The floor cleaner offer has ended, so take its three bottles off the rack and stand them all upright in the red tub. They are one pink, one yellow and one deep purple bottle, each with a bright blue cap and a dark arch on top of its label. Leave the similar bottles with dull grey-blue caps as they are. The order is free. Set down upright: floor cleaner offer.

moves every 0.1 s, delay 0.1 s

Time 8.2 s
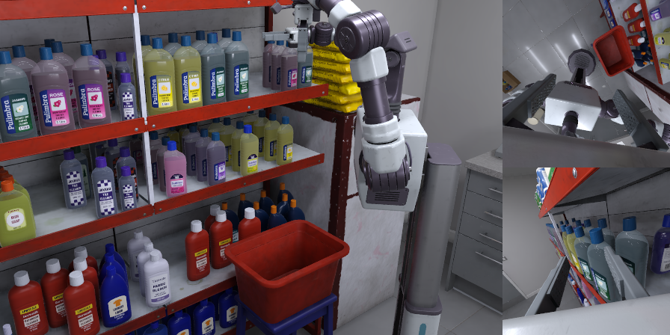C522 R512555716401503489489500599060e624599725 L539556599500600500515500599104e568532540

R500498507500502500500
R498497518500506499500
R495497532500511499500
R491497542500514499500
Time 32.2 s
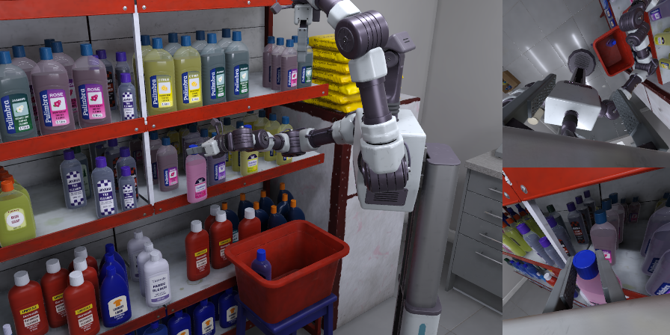C522 R446653663412531535537500593032e548656696 L539556599500600500515500599104e569532540

R541532489500483500500e546515530
R545536488500482500500e548501536
R546537488501481500500e548491537
R546538488501481500500e548497528
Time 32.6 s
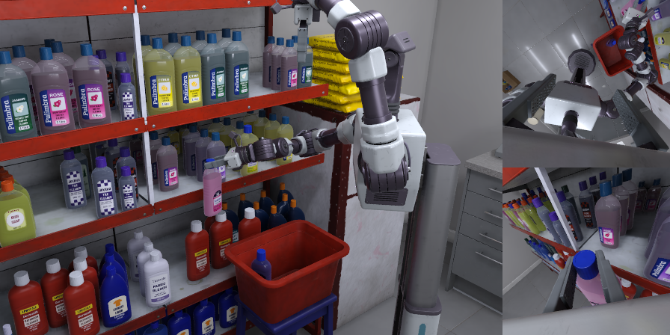C522 R463667660406531512513500599032e567658709 L539556599500600500515500599104e569532540

R547539488501482500500e549500522
R547539488500483500500e547500517
R547539488500483500500e545497515
R547539489500483500500e541493513
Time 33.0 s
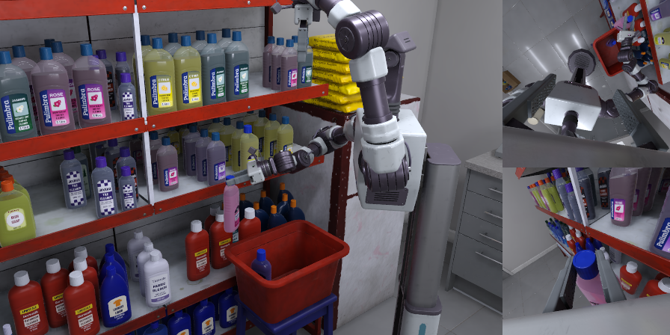C522 R481683655406531490489500599032e586658717 L539556599500600500515500599104e568532540

R547539490501484500500e537491512
R547539490501484500500
R547539490500484500500
R546540492500485500500
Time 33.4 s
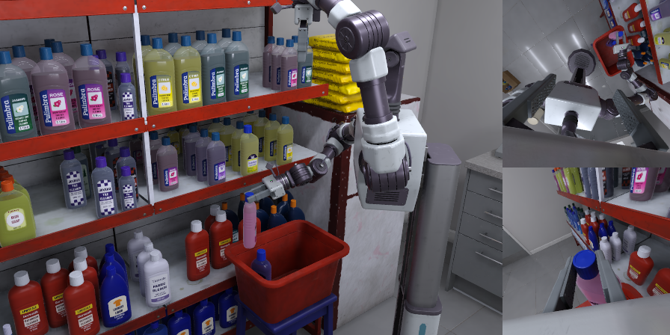C522 R501701652411531467465500594032e600655721 L539556599500600500515500599104e568532540

R546540493500486500500
R545541494501487500500
R543541496501489500500
R539543500500492500500
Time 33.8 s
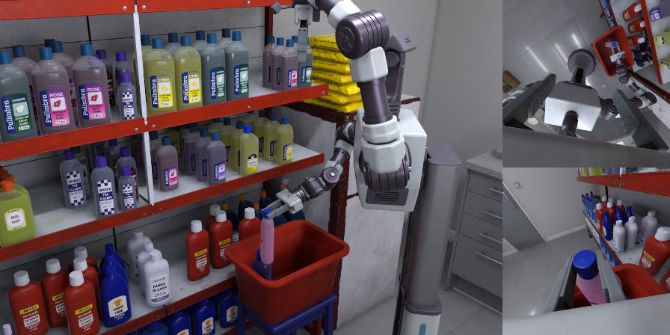C522 R516716650417531454451499587032e607655721 L539556599500600500515500599104e568532540

R535547503500495500500
R527550505
R520554504e501530483
R514557503
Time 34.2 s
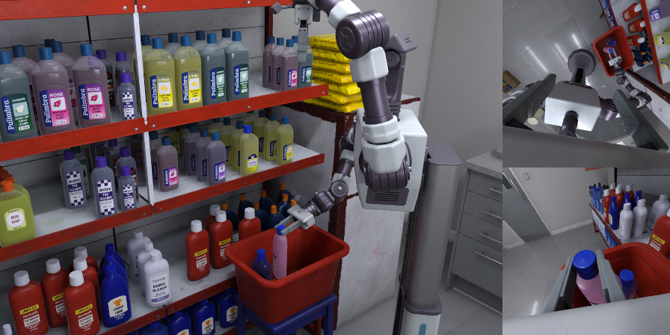C522 R528737652419531450447500585032e610664716 L539556599500600500515500599104e568532540

R510558502
R506554501
R504549500
R503538500
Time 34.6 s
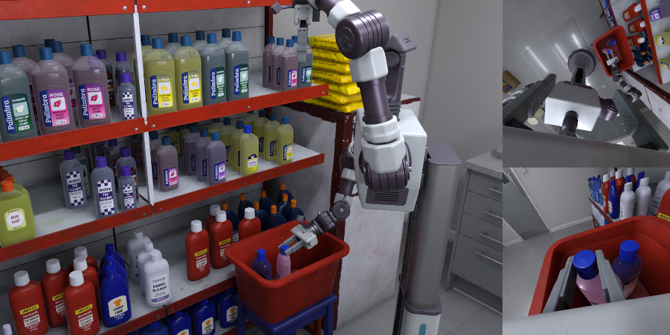C522 R530759653419531450447500585032e609679705 L539556599500600500515500599104e568532540

R502527500
R502517500
R501512499
R501510499
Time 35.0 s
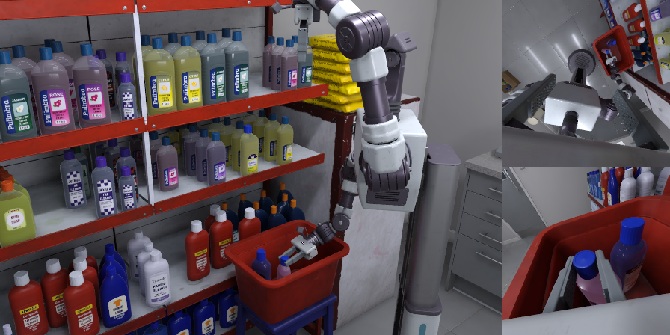C522 R531768653419531450448500585032e609686698 L539556599500600500515500599104e568532540

R500509499
R501505499
hold
hold
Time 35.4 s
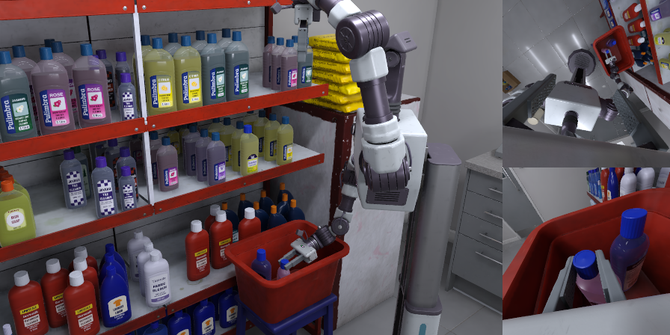C522 R530771653419531450448500585032e609688695 L539556599500600500515500599104e568532540

hold
hold
R501498499
hold
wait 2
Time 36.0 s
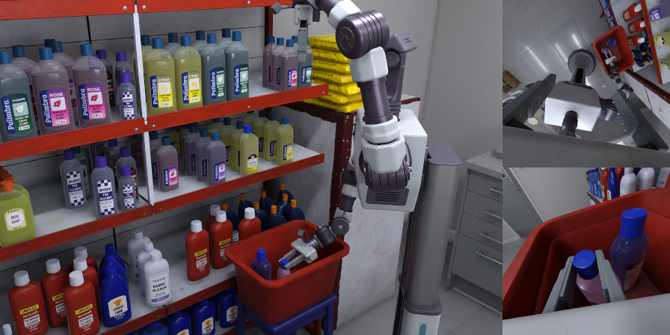C522 R531771653419531450448500585032e609688696 L539556599500600500515500599104e568532540

R500499499500500500528
hold
hold
hold
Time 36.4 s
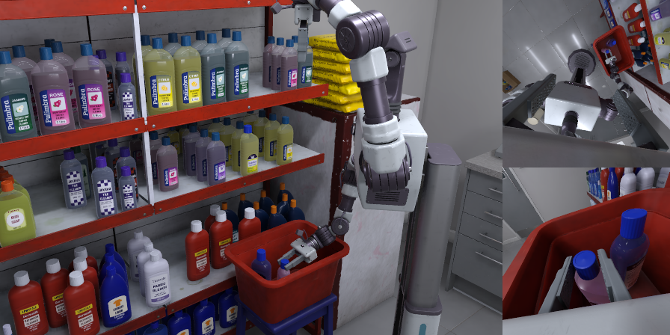C522 R530771653419531450448500585047e609688696 L539556599500600500515500599104e568532540

hold
hold
R501497499
R501490499
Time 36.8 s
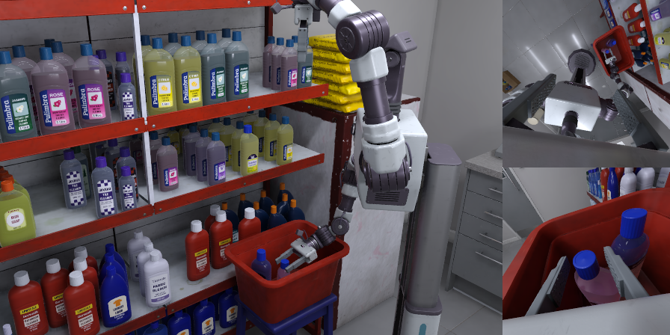C522 R530770653419531450448500585060e609687696 L539556599500600500515500599104e568532541

R501478500
R501463500
R499452498
R496447493500500499500
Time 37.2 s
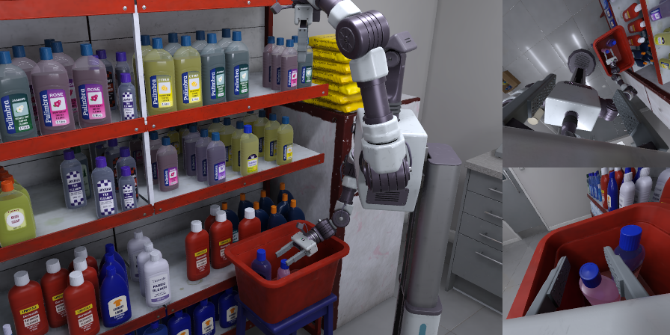C522 R530758653419532451448500585060e610678705 L539556599500600500515500599104e568532540

R486450489499502498500
R471461489498505496500
R458468493496509494500e482491507
R453467498493515493500e482495504
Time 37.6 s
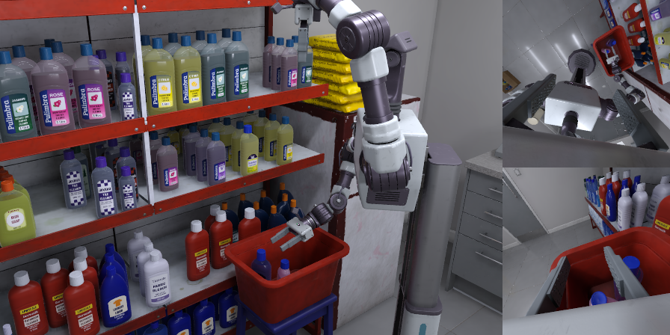C522 R520742650418535455454505589060e607670712 L539556599500600500515500599104e568532540

R456461502489520493500
R461456504486522494500
R465453507486522496500
R467452512489521497500
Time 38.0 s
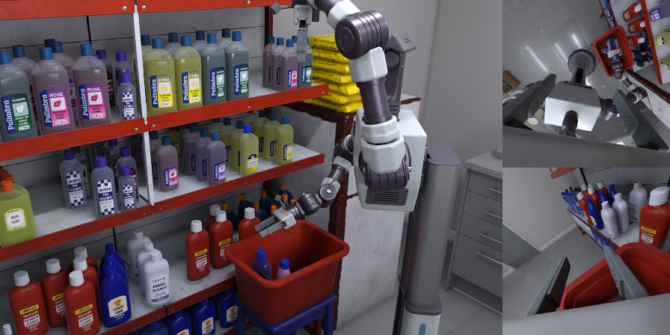C522 R503726652411537474482523595060e603670713 L539556599500600500515500599104e568532540

R470452520493520497500
R474454527498519496500
R477455533502518496500e483485508
R482455537505517496500
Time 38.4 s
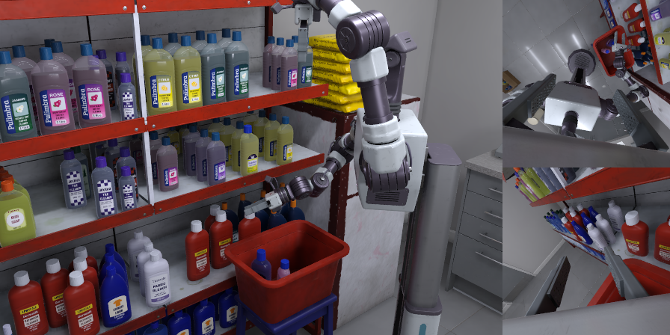C522 R492707662409540496508529595060e597666714 L539556599500600500515500599104e568532540

R487455539506516497500
R493455540507516497500
R498454541508517497500
R504454541508518497500
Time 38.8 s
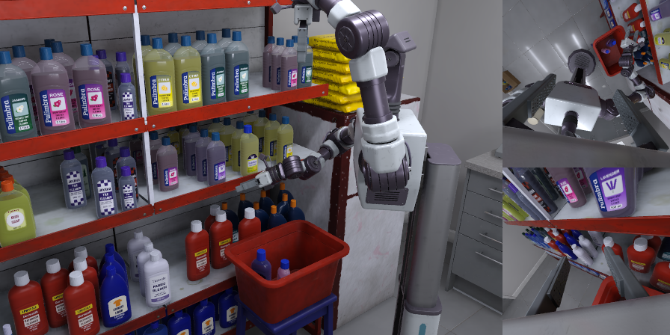C522 R488690678412544520530519593060e593659718 L539556599500600500515500599104e568532540

R508454542508518497500e490480508
R513455541508519497500e491476509
R517455541508519497500e493478508
R523455540507520498500
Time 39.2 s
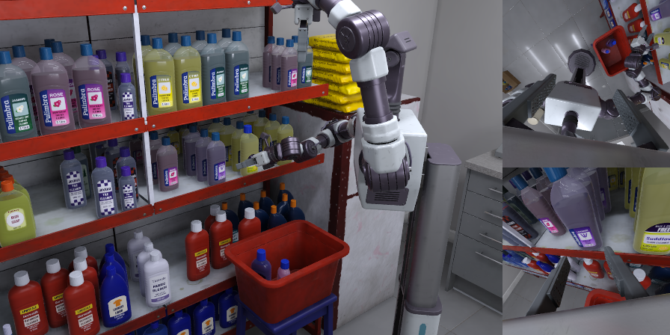C522 R493672695422544545553508584060e590650721 L539556599500600500515500599104e568532540

R527456537506520498500
R530459533505520498500
R529465528505518498500
R524474520503514499500
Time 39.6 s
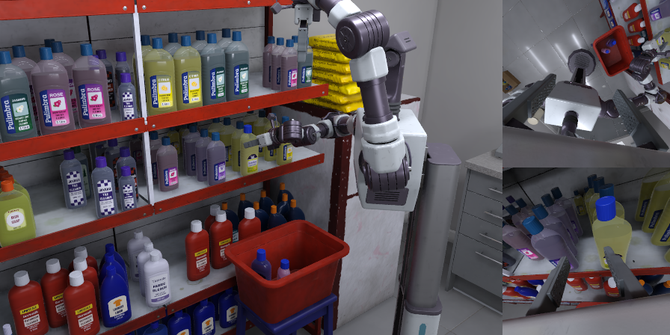C522 R504656709438542566573501568060e589644723 L539556599500600500515500599104e568532540

R517483512502510499500
R509492505
hold
hold
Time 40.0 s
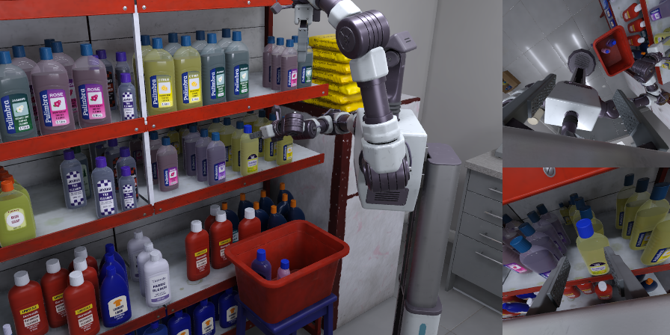C522 R508652713444541572579499561060e589642724 L539556599500600500515500599104e568532540

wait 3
R500499498
hold
R500500498
hold
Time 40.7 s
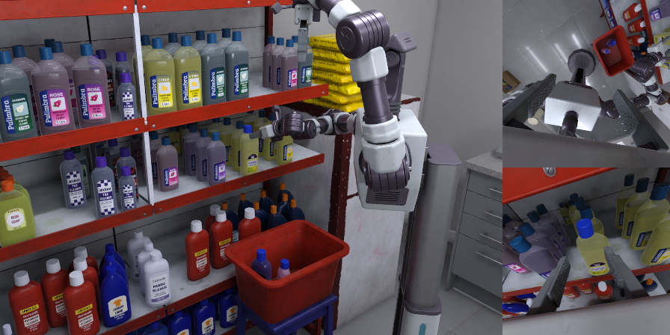C522 R507652712444541572579499561060e589642724 L539556599500600500515500599104e568532540

hold
hold
R497499506500500501500
R493499514500501501500
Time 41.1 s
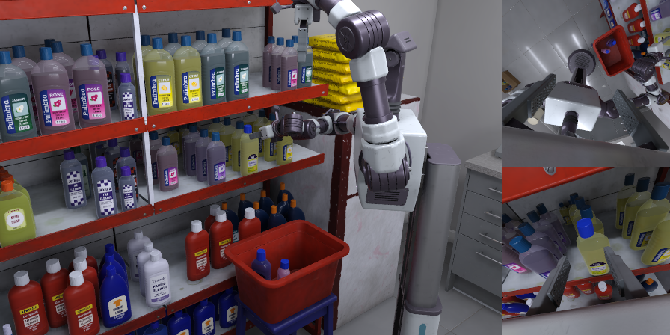C522 R507652713444541572579500562060e589642724 L539556599500600500515500599104e568532540

R488499522500502501500
R484499526500503501500
R481499528
R481498527501502500500
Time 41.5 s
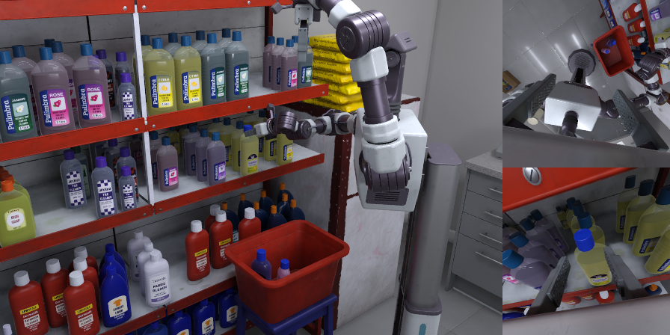C522 R501652723446541574581501559060e589643724 L539556599500600500515500599104e568532540

R484498523
R488498517500501500500
R494498509
hold
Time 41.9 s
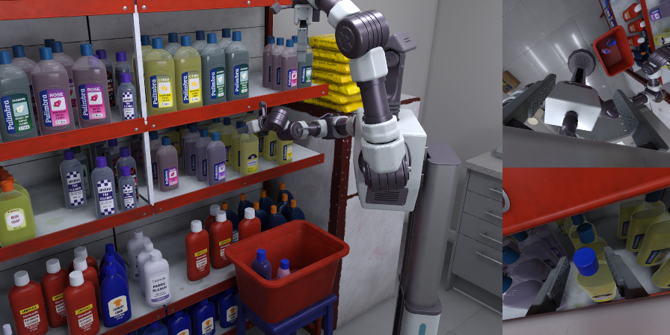C522 R495652731447541574582500558060e587647722 L539556599500600500515500599104e568532540

hold
R501499498501500500460
R501499498501500500460
R501499499500500500460
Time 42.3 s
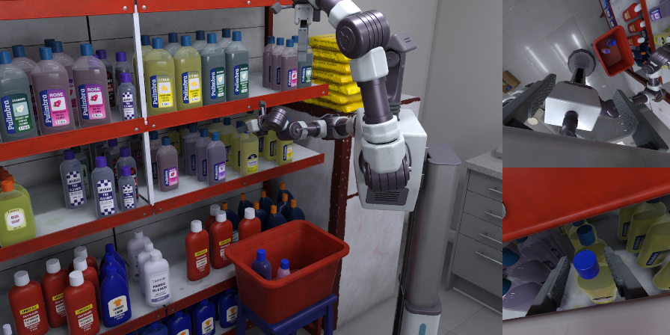C522 R495652732447540575582500558053e587647722 L539556599500600500515500599104e568532540

R501499499500500501460
R501499498500500500460
R501499498500500500464
hold
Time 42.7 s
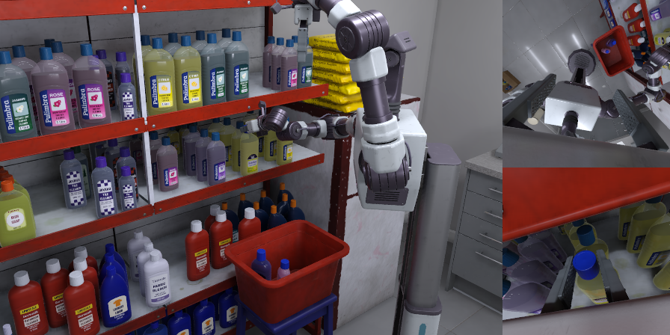C522 R495652732447541575582500558035e587647722 L539556599500600500515500599104e568532540

hold
R501497498
R501492498
R501485497
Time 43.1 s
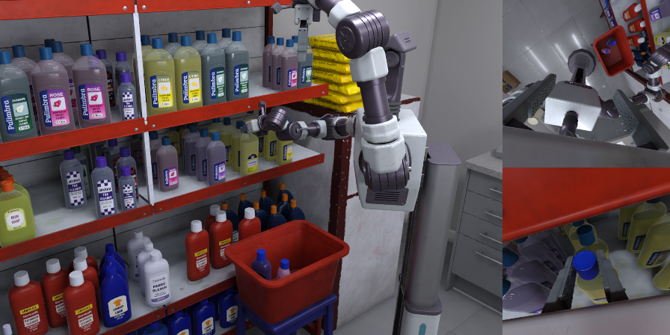C522 R495652732447541575582500558034e586648722 L539556599500600500515500599104e568532540

R502479497
R502479497
R502484497
hold
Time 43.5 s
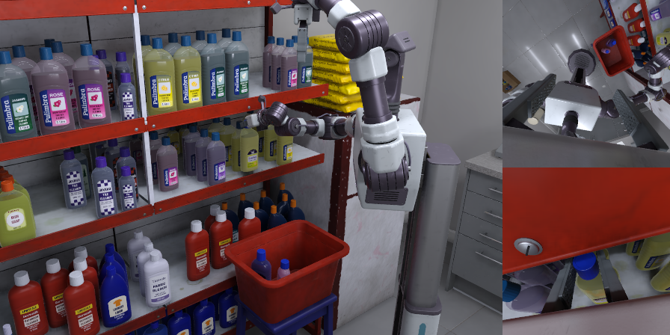C522 R495645731447541574582501558034e584647721 L539556599500600500515500599104e568532540

hold
hold
R502498499
hold
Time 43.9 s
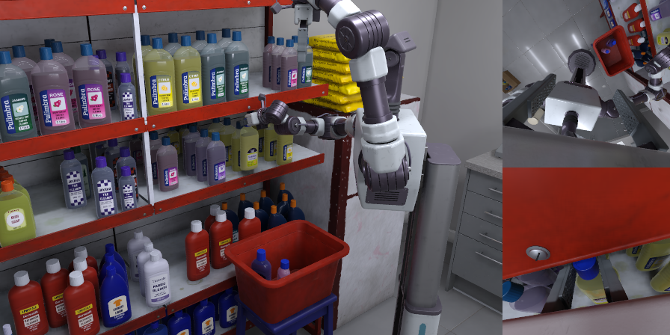C522 R495645732447541574582501558034e584647721 L539556599500600500515500599104e568532540

hold
hold
R505498489501499500500e500494502
R508498481501498500500
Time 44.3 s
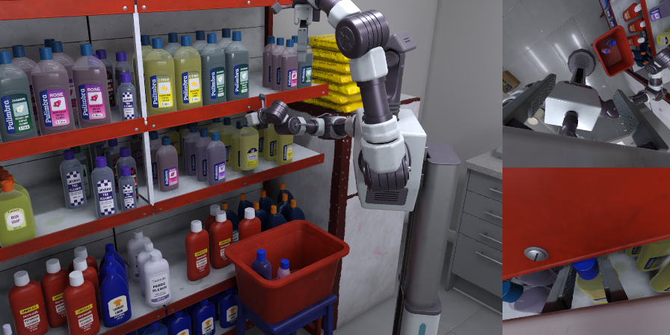C522 R495645731447541574581500558034e585646722 L539556599500600500515500599104e568532540

R511498472501497500500
R511498466500496500500
R510498462500495500500
R507499462500494500500
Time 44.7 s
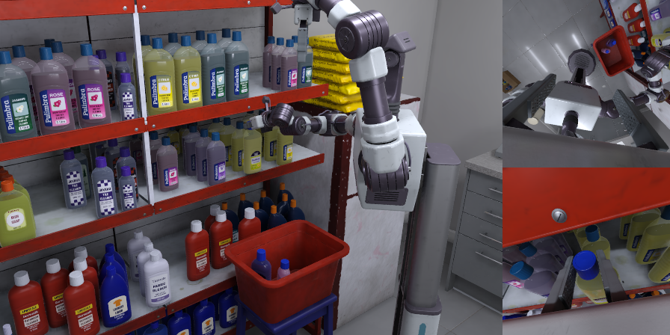C522 R499645719443540572578500562034e585644723 L539556599500600500515500599104e568532540

R503505465501492500500
R499511469500490500500
R496517474500488500500
R496523476500487500500
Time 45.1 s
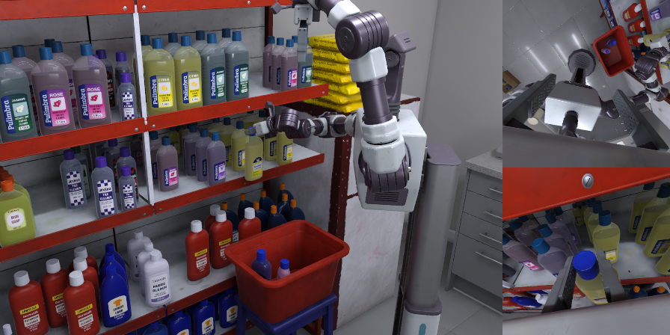C522 R498650707435540564570500572034e584646722 L538556599500600500515500599104e568532540

R495528478501486500500
R494531477501485500500
R493536476500483499500
R493538476500483500500e518502502
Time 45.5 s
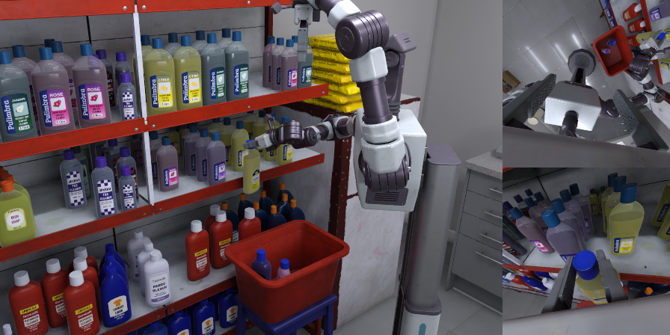C522 R495663699423540549554500584034e591648722 L539556599500600500515500599104e568532540

R497530482501487500500e516499503
R500519488501492500500e513500502
R500513485500493500500e512522492
R499511485500494500500e517547481
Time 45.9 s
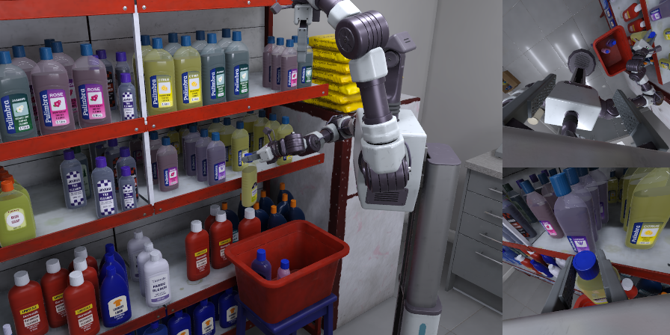C522 R493672694417540538541499591034e597650723 L539556599500600500515500599104e568532540

R504512493500496500500e525557474
R506511501500498500500e524542478
R506510500501498501500e518524485
R503508496501497501500e510513492
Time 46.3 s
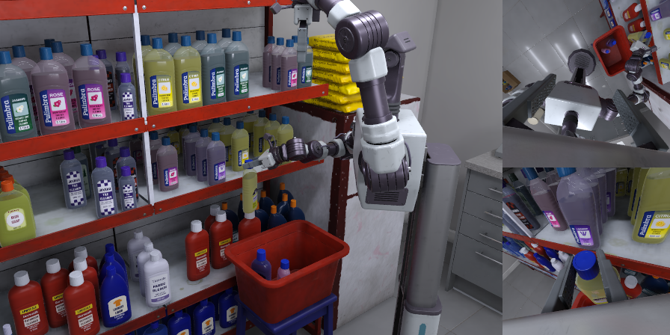C522 R494678692415541533536500593034e605667714 L539556599500600500515500599104e568532540

R502511494500496500500e508507495
R504518492500495500500e515508494
R510531489500492500500
R517540489501491500500
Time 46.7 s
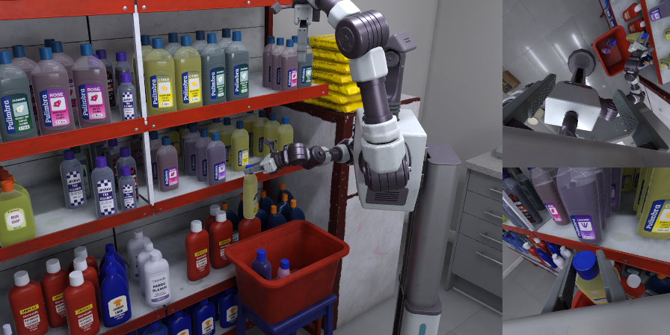C522 R496686690413541527529500596034e612671711 L538556599500600500515500599104e568532540

R522541491501492500500
R527542493500494500500
R531545495500495500500
R534547497
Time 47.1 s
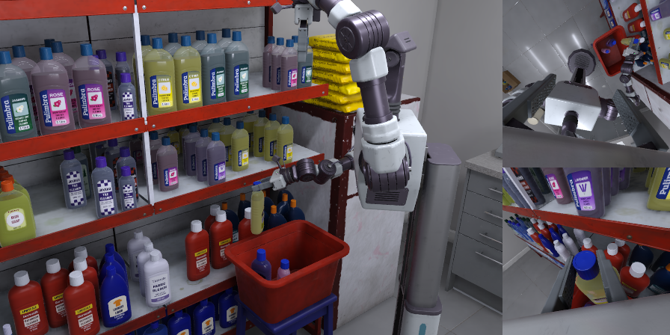C522 R505704687410540518520500598034e625672708 L539556599500600500515500599104e568532540

R535547498501498500500
R534546499500498500500
R532547500e519501490
R529549500500499500500
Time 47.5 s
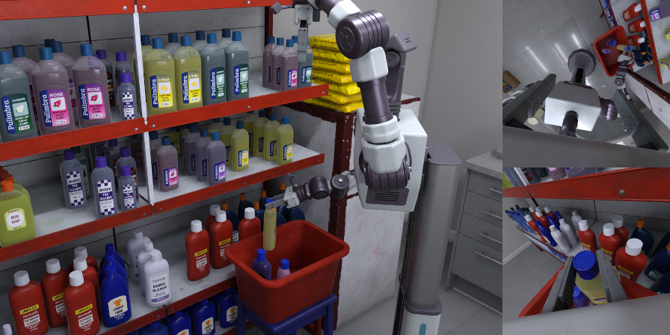C522 R518724687410540516517500599034e636674702 L539556599500600500515500599104e568532540

R526552500
R522554500501499499500
R519556500
R514556499
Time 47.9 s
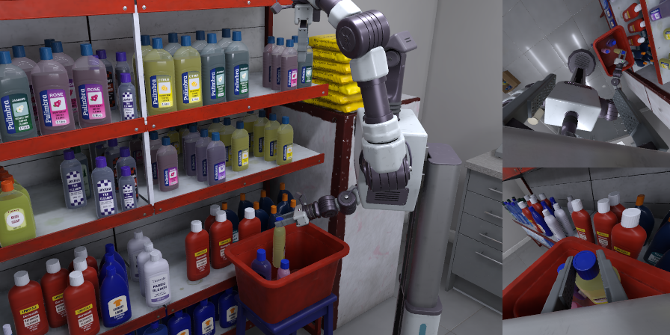C522 R527746688410540515516499599034e639680694 L539556599500600500515500599104e568532540

R511554499
R507545499500500500500
R505533499
R503521499
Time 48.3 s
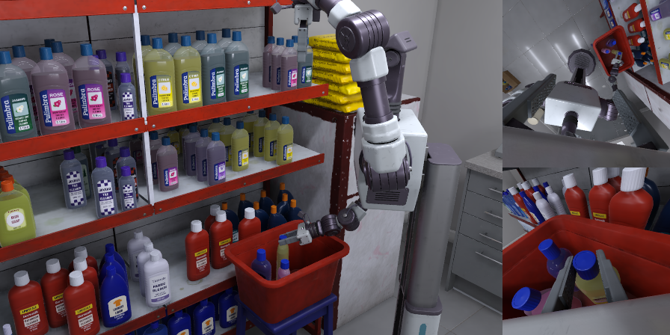C522 R530765688410540514516499599034e635689685 L539556599500600500515500599104e568532540

R502514499
R502511499
R502509499
R502506499
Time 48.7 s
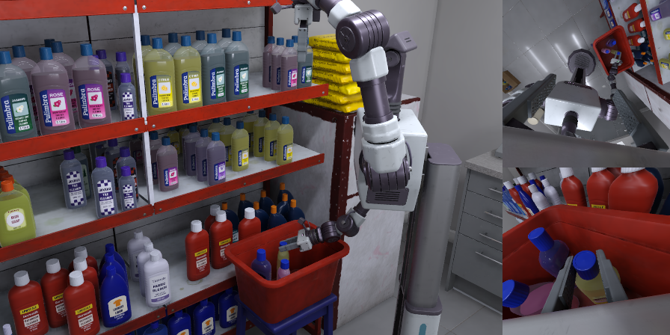C522 R530771688410540515516499599034e633692682 L539556599500600500515500599104e568532540

R501502499
hold
hold
hold
R501498499
